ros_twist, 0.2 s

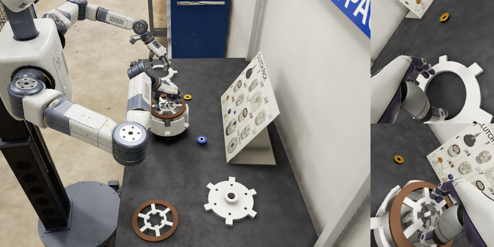R 500 -36 143, 1 0 -100, 92 38 1, 67, tips 14 4 124, 23 86 125, 6 87 125, -10 43 56, -22 42 51. L 509 407 44, 1 0 -100, -79 61 -1, 72, tips 15 -4 124, 23 -90 125, 6 -90 125, -10 -40 66, -22 -39 60. Base. Camera 397 -1022 939, 13 73 -67, 99 -17 1

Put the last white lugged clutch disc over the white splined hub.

right_twist: {linear: {x: 0.000, y: 0.007, z: -0.029}, angular: {x: -0.03, y: 0.04, z: -0.04}}
right_gripper: {position: 0.052}
right_thumb: {thumb_x: 0.000, thumb_y: 0.000, thumb_z: 0.000}
right_index: {index_x: 0.000, index_y: 0.000, index_z: 0.000}
right_middle: {middle_x: 0.000, middle_y: 0.000, middle_z: 0.000}
right_ring: {ring_x: 0.000, ring_y: 0.000, ring_z: 0.000}
right_little: {little_x: 0.000, little_y: 0.000, little_z: 0.000}
left_twist: {linear: {x: 0.001, y: -0.002, z: -0.048}, angular: {x: 0.00, y: 0.00, z: 0.00}}
left_gripper: {position: 0.071}
left_thumb: {thumb_x: 0.000, thumb_y: 0.000, thumb_z: 0.000}
left_index: {index_x: 0.000, index_y: 0.000, index_z: 0.000}
left_middle: {middle_x: 0.000, middle_y: 0.000, middle_z: 0.000}
left_ring: {ring_x: 0.000, ring_y: 0.000, ring_z: 0.000}
left_little: {little_x: 0.000, little_y: 0.000, little_z: 0.000}
cmd_vel: {linear: {x: 0.000, y: 0.000}, angular: {z: 0.00}}
